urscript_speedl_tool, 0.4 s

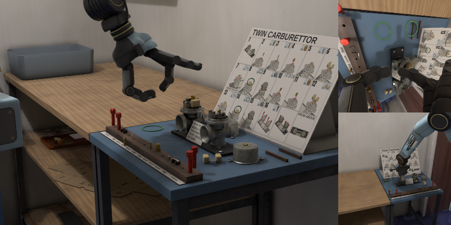R -36 310 1471, 46 88 7, 82 -46 35, 15, tips 0 -20 158, 30 125 157, 0 18 160, -30 122 159. Base. Camera 1232, -1 24 97, 100 3 0

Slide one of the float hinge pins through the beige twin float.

speedl(in_tool([0.022, -0.173, 0.020, 0.66, 0.24, -0.17]), a=5)
rq_move(230)
set_thumb([0.000, 0.000, 0.000])
set_index([0.000, 0.000, 0.000])
set_middle([0.000, 0.000, 0.000])
set_ring([0.000, 0.000, 0.000])
set_base([0.000, 0.000, 0.000])
